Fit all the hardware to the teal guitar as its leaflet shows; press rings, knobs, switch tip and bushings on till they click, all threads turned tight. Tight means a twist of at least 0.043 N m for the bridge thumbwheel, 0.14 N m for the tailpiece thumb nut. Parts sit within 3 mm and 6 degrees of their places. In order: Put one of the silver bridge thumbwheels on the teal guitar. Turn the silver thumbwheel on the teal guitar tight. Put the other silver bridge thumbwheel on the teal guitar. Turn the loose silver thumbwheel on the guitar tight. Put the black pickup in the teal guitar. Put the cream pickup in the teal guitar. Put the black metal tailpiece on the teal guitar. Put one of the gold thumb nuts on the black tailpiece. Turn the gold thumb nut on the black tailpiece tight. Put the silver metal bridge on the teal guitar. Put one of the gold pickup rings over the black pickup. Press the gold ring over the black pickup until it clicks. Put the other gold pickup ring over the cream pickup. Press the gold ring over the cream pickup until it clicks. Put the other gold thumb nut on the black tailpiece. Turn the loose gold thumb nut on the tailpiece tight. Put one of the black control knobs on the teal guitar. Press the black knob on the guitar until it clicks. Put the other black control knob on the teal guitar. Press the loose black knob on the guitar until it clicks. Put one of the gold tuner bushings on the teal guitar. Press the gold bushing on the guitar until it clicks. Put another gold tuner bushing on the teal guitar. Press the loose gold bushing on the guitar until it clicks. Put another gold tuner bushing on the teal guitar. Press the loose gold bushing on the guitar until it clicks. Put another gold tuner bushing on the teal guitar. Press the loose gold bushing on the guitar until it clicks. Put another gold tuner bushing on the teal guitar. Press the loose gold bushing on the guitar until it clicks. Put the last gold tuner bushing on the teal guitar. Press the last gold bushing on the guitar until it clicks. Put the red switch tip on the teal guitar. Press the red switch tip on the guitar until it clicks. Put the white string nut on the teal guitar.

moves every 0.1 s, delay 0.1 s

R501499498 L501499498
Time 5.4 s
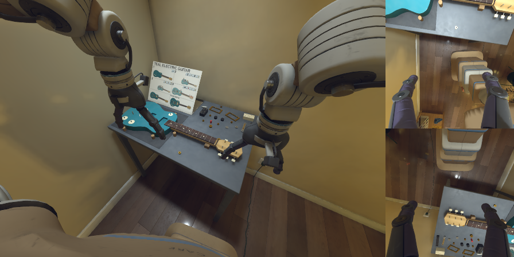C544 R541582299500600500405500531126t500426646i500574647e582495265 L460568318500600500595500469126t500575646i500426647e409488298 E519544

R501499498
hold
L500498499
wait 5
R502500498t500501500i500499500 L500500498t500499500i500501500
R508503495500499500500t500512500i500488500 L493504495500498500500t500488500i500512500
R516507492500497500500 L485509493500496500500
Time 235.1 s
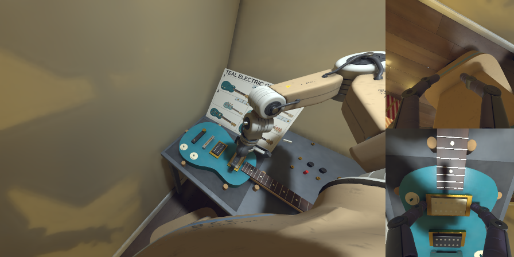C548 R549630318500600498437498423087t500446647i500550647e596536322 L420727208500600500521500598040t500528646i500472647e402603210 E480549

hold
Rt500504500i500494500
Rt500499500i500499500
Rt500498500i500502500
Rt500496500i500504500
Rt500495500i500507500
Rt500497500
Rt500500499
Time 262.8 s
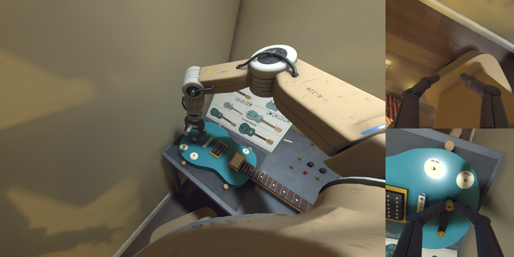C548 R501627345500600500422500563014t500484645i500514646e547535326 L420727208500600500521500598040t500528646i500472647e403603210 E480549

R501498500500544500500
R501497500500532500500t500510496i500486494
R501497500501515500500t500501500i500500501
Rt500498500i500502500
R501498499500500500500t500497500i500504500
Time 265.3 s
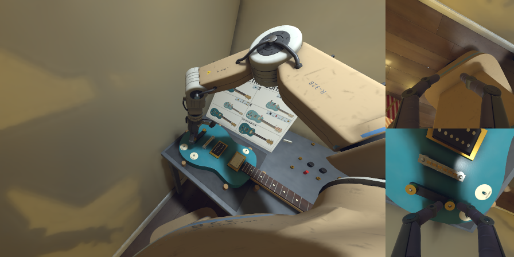C548 R501626345499600500488500401027t500478646i500522647e544526325 L420727208500600500521500598040t500528646i500472647e402603210 E480549

R501498500501446500500e499503500
R501498500500446499500e499502501
R501499499500445499500e496503499
R501500499500446500500
R501499499500446500500e499500500
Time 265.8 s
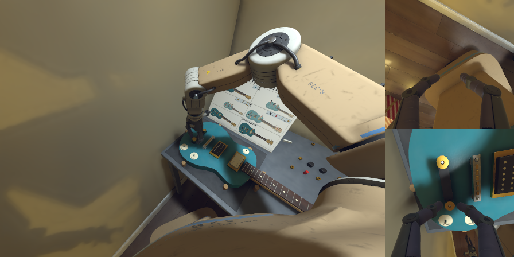C548 R501626345500600500577500436027t500478646i500522647e544527325 L420727208500600500521500598040t500528646i500472647e403603210 E480549

R501499499500446500500e499501500
R501499500500446500500e500503501
R501498500501446500500
R501498499501446500500e498500499
R501499499500446500500e499503500
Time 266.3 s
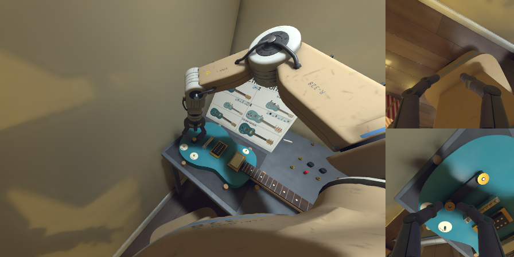C548 R501626345500600501595500531027t500478646i500522647e544526325 L420727208500600500521500598040t500528646i500472647e403603210 E480549

R501499499500450500500
R501498499500456500500
R501499499500468500500
R501499499500486500500
hold
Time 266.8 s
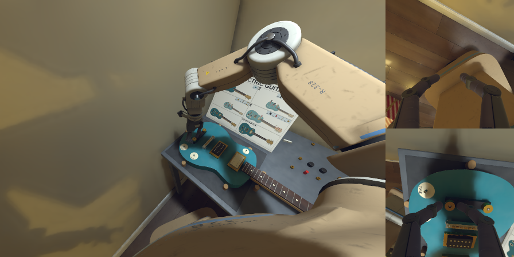C548 R501626345500600500556500583027t500478646i500522647e543525324 L420727208500600500521500598040t500528646i500472647e403603210 E480549

R502499500500500500500
hold
R501499499
Rt500506500i500495500
hold
Rt500506500i500494500
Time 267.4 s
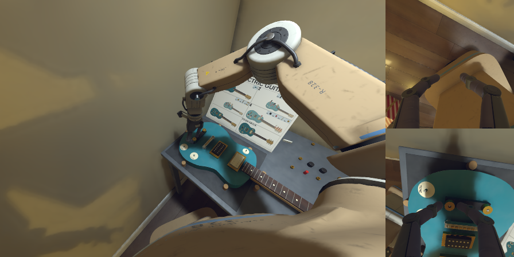C548 R501626345500600500556500583023t500481646i500520647e543525324 L420727208500600500521500598040t500528646i500472647e403603210 E480549

Rt500501500i500494500
Rt500502499i500498499
Rt500510496i500487495
Rt500518492i500477489
Rt500522490i500471485
R501498499500508500500
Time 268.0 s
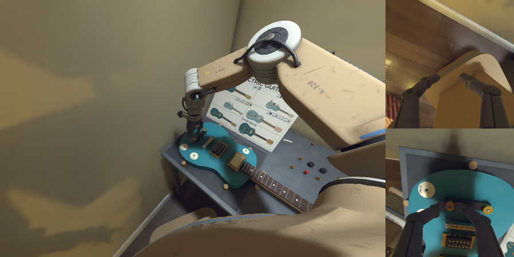C548 R501626345500600500556500583015t500484646i500516646e543525324 L420727208500600500521500598040t500528646i500472647e403603210 E480549

R502498499500523500500t500515494i500479491
R502498499500538500500t500509497i500487495
R502498499500548500500
R502498499500552500500t500511496i500485494
R502498499500553501500t500513494i500482492
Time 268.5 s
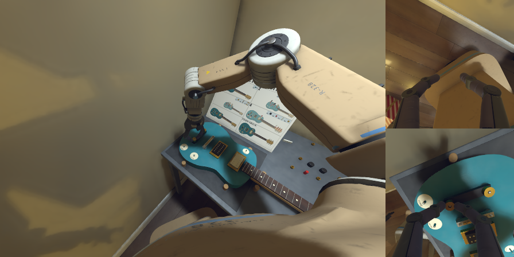C548 R501626345500600500596500527016t500484646i500516646e545529325 L420727208500600500521500598040t500528646i500472647e403603210 E480549

R501499499500554501500t500516493i500479491
R501499499500553500500t500517492i500477489
R501498498500554500500t500519491i500474487
R501498498500553500500t500521490i500471485e501508500
R501498498500554500500e499504500
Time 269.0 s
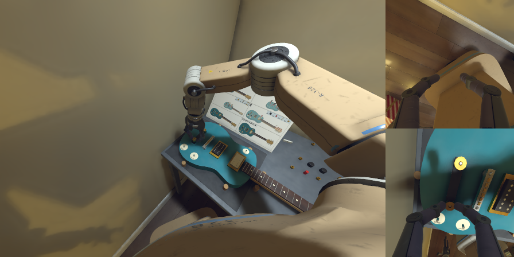C548 R501626345500600500575501434014t500485646i500515646e547535326 L420727208500600500521500598040t500528646i500472647e403603209 E480549

R501498498500555500500e498499499
R501498498500555500500i500472486
R501498498500554500500e498502500
R500498498500553501500e498497500
R500498498500554501500
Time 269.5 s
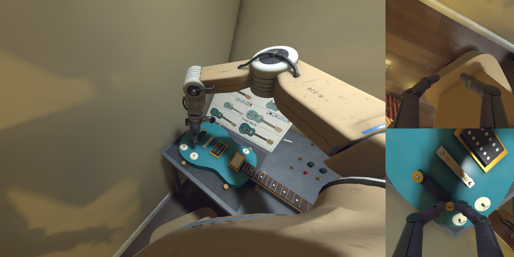C548 R501626345500600501485501401014t500485646i500515646e547534326 L420727208500600500521500598040t500528646i500472647e403603209 E480549

R500498499500553501500e499500499
R500498499499554500500e495498499
R500498499500555500500e496499499
R500498499500553501500e499500501
R500498499500553501500e499500500
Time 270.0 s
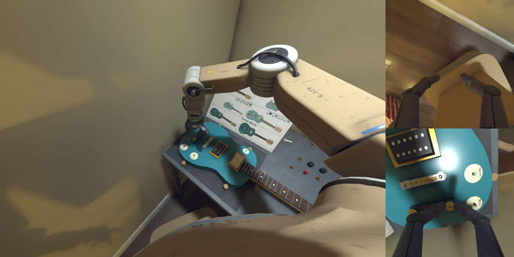C548 R501626345500600501409500459014t500485646i500515646e547535327 L420727208500600500521500598040t500528646i500472647e403603210 E480549

R500498499500553501500e499501500
R500498499500554500500e497500499
R500498499500555500500
R500498500500555501500e499500500
R500498500500555501500e498498500
